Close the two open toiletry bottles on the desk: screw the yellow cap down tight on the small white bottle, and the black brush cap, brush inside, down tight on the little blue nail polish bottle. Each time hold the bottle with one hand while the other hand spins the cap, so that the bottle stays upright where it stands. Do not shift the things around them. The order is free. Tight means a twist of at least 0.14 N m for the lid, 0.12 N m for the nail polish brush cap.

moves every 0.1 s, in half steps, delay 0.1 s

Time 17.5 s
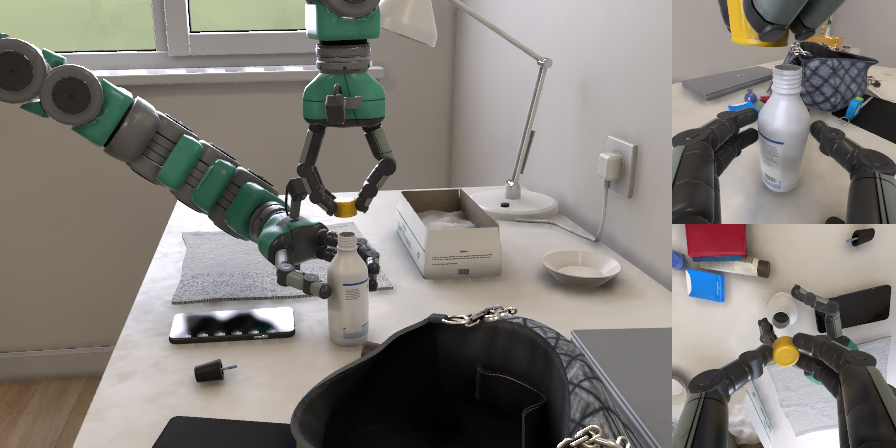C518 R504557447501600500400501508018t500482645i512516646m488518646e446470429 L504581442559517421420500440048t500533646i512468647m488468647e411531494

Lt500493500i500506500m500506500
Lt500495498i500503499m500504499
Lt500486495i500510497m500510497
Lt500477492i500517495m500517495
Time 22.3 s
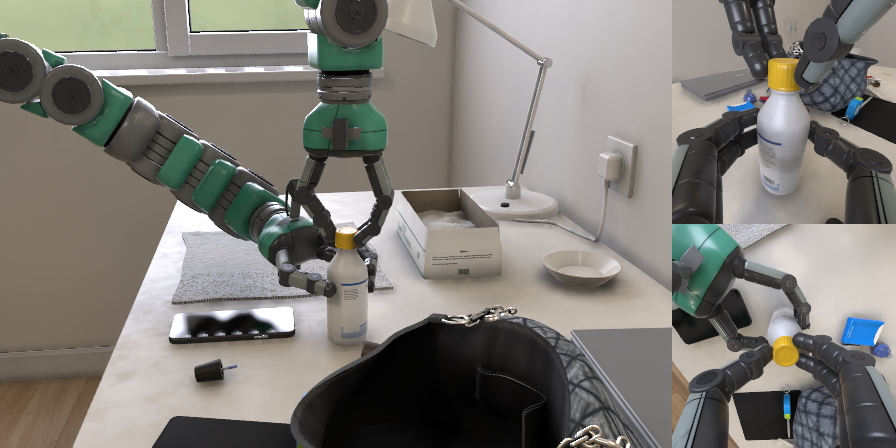C518 R504565441499600500595501468018t500482645i512516646m488518646e447472426 L504581441559518421420500440039t500528645i512472646m488471647e411531493

R500502500500592500500
R500502500500592500500
R502502499500590500500
R500502500500586500500
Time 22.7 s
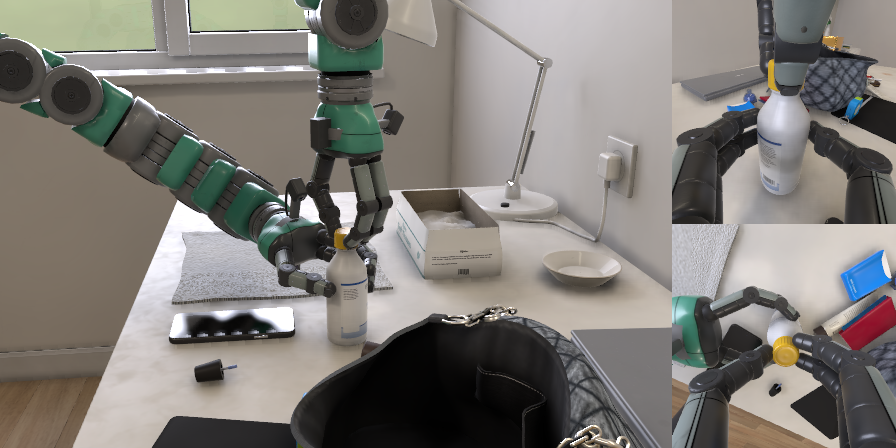C518 R504565441499600500555501417018t500482645i512516646m488518646e447472426 L503581441559518421420500440039t500528645i512472646m488471646e411531494

R500502500500572500500
R500502500500554500500
R500502500500542500500
R500502500500536500500
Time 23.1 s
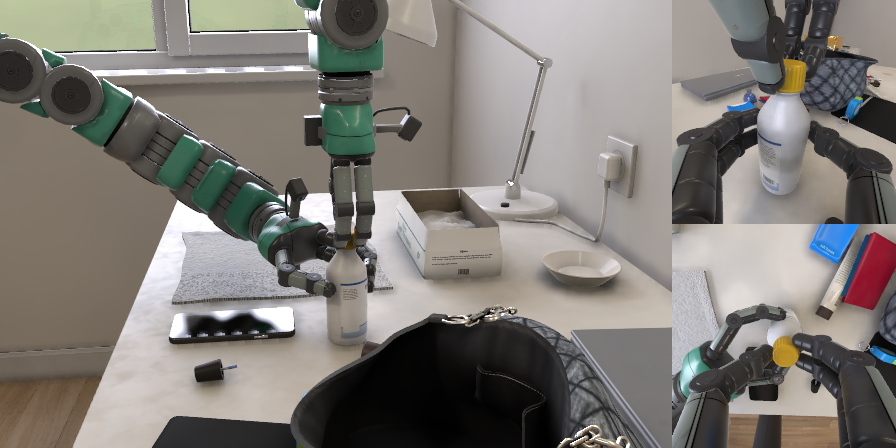C518 R504565441500600500508500400018t500482645i512516646m488518646e447472426 L503581441559518421420500440039t500528645i512472646m488471647e411531494

R499502498500534500500 Lt500478493m500521494
R499502498500532500500
R499502498500532500500
R500502500500534500500
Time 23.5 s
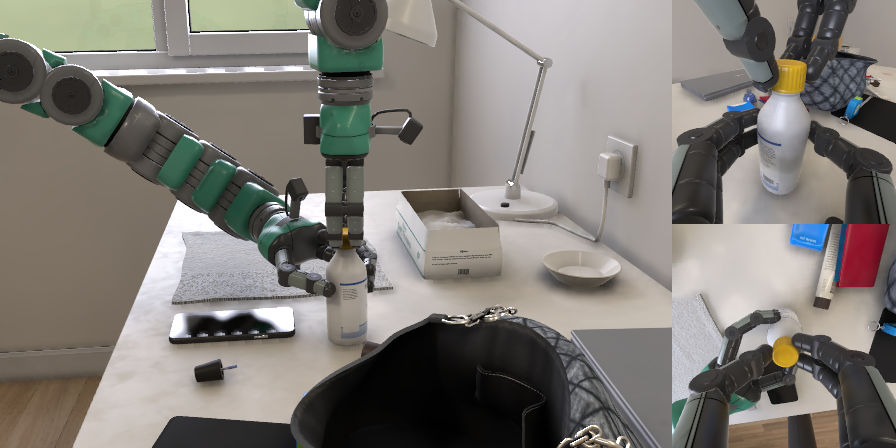C518 R504565441500600500488500401018t500482645i512515646m488518646e447472426 L503581441559517421420500440039t500528645i512472646m488471647e411531494

R500502500500534500500
R500502500500532500500
R499502498500528500500
R497502499500526500500
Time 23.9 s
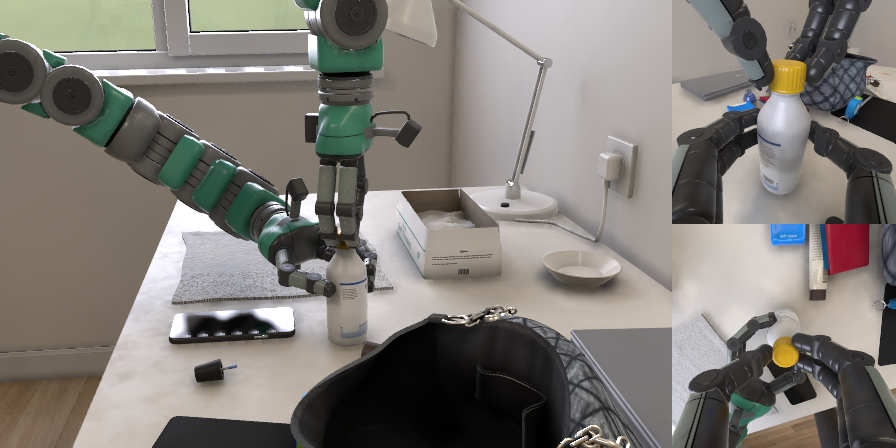C518 R504565441500600500466500406018t500482645i512515646m488518646e447472426 L503581442559517421420500441039t500528645i512472646m488471647e411532494

R498502501500518500500
Rt500512495i500497499
hold
R498502501500502500500
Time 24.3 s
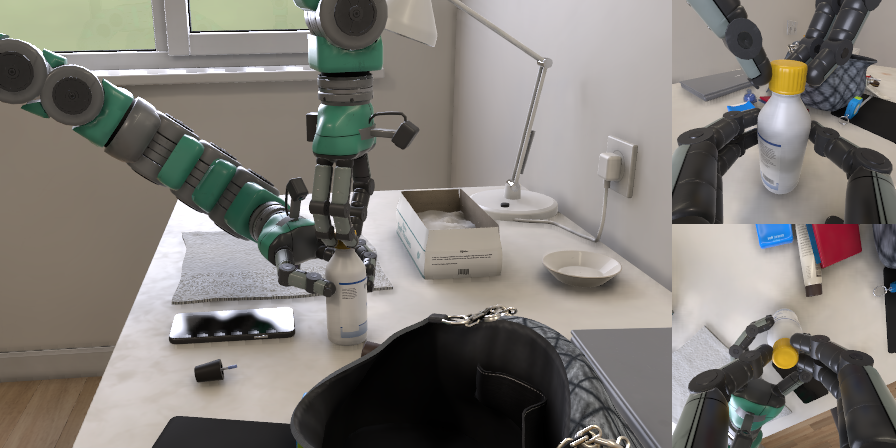C518 R504565441500600500457500410018t500481645i512514645m488519647e447472426 L503581442559517421420500440039t500528645i512473646m488471647e411531494

hold
hold
R498502501500508500500t500513495m500488496
R498502501500516500500
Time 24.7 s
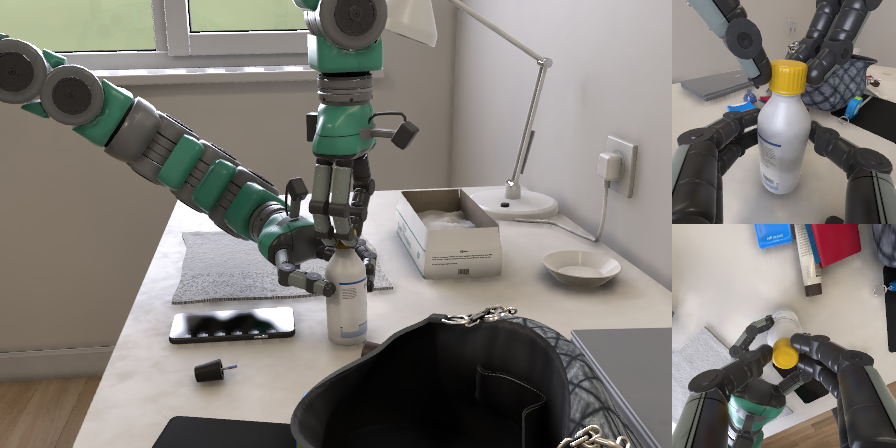C518 R504565441500600500456500410018t500482645i512514645m488519647e447472426 L503581442559517421420500440039t500528645i512473646m488471647e411531494

R498502501501520502500
R498502501501522502500
R500502500500520500500
R500502500499518498500
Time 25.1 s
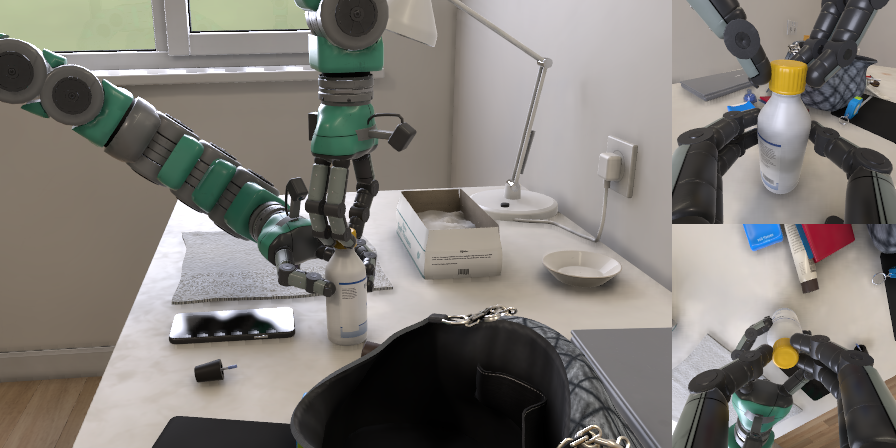C518 R504565441500600500444500417017t500482645i512514645m488519647e447472426 L503581442559517421420500440039t500528645i512473646m488471647e411531494

hold
hold
hold
Rt500506498i500499500m500493498 Lt500488497i500510498m500511497
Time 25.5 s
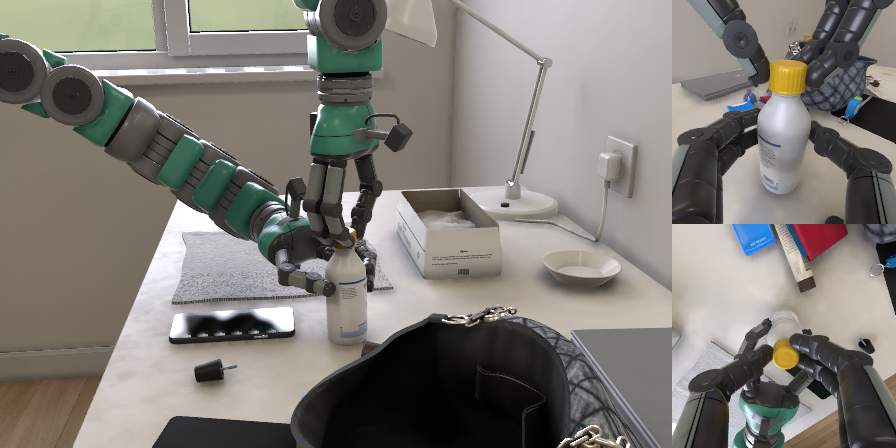C518 R504565441500600500440500420017t500482645i512513645m488519647e447472427 L503581442559517421420500440039t500528645i512473646m488471647e411531494

Rt500500501i500500501m500499500 Lt500499500i500501500m500501500
Rt500499500i500501500m500501500 Lt500501500i500499500m500499500
Rt500499500i500502500m500501500 Lt500501500i500498500m500498500
Rt500498499i500503500m500502500 Lt500501500i500498500m500498500
